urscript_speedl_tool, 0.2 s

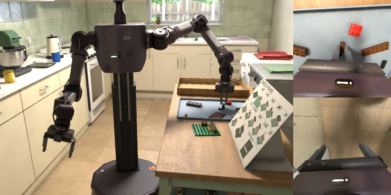R -424 639 1099, -27 96 0, 96 27 -1, 110. L 473 587 1584, 0 100 0, 96 0 -30, 15. Base. Camera 623, -1 33 95, 100 2 0

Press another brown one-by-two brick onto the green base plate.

speedl(in_tool([0.000, 0.000, 0.000, 0.00, 0.00, 0.00]), a=5) # right
rq_move(0) # right
speedl(in_tool([0.000, 0.000, 0.000, 0.00, 0.00, 0.00]), a=5) # left
rq_move(255) # left
set_base([0.000, 0.000, 0.00])
